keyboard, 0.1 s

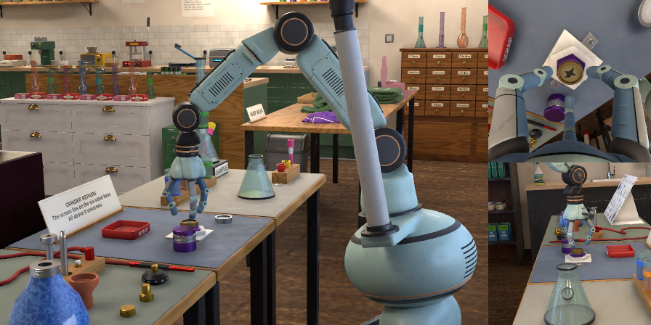R -153 470 1821, 0 100 -1, 98 0 -22, 60, tips 0 -38 147, 33 19 146, -33 19 147. Base. Camera 539, 0 18 98, 100 1 0

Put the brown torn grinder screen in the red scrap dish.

> f1 w1
